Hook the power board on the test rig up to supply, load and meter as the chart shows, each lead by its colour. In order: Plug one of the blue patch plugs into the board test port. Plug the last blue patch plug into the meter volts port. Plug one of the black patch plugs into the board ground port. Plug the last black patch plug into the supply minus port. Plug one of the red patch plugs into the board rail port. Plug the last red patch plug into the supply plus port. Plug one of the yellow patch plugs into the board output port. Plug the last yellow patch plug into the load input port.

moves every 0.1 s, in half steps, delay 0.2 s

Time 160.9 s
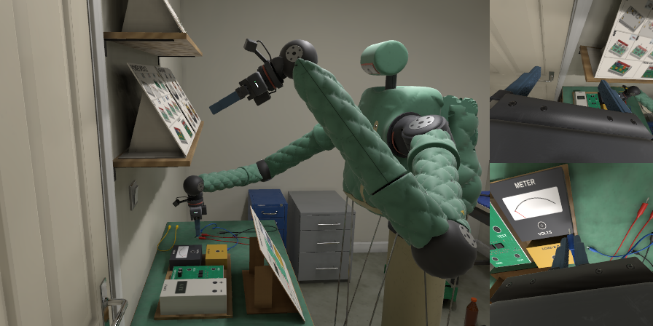C513 R446669641511599500499500600012e524622737 L479519483415551516516496599110e597583428

R490498444495546480500e472520429
R488496444493546482500e468502443
R486494442493548482500e472506443
R486496442491548480500e484520441
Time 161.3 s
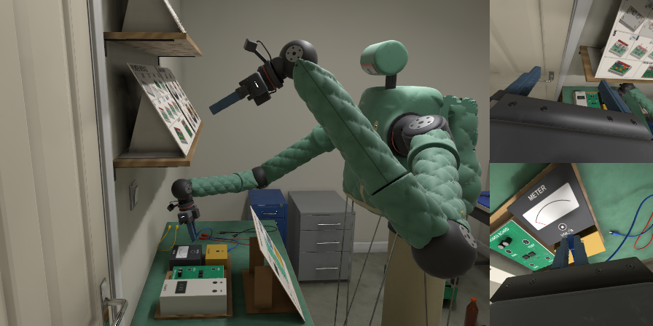C513 R444669629524597491533500595012e518626725 L479518483415550516516496599110e598582428

R490498444487548482500
R496498452487548484500
R503498458485548484500
R505498462484546487500
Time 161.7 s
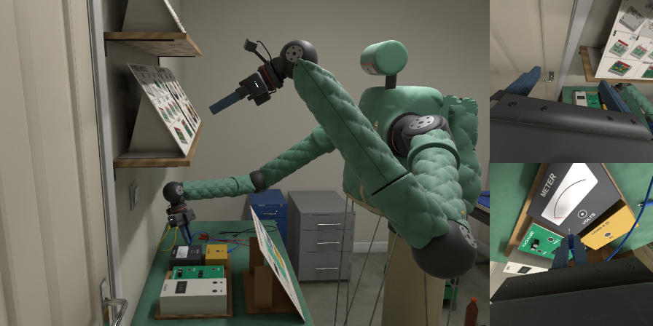C513 R441669617531591474564500577012e518631716 L479519483415551516516496599110e598582428

R507500464484546487500
R507498464482548489500
R505498464482548491500
R505500462480548493500
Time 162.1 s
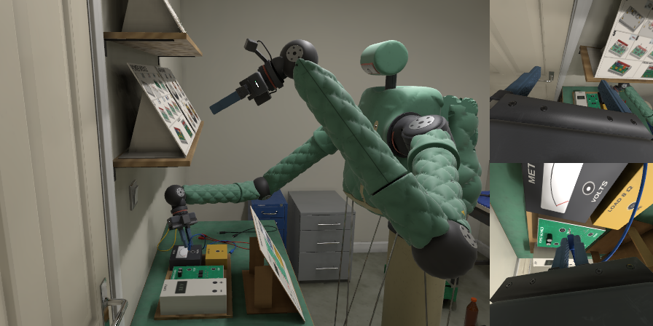C513 R442669608527584453586500551012e524639714 L479518483415550516516496599110e598582428

R503498464480546495500
R501502468480544495500
R501508472482540497500
R501522480486528498500
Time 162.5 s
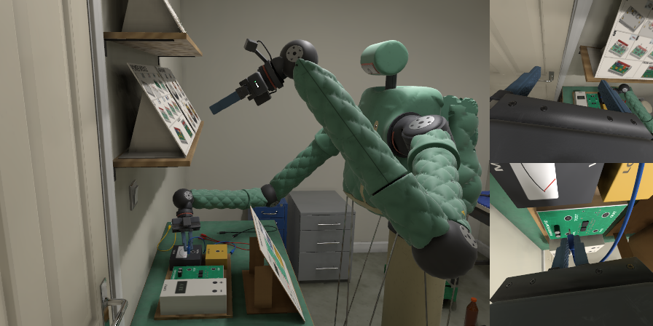C513 R442669600512575435598500518012e534648713 L479518483415550516516496599110e598583428

R502530490492516500500
R502532498
R500522500
R502512502
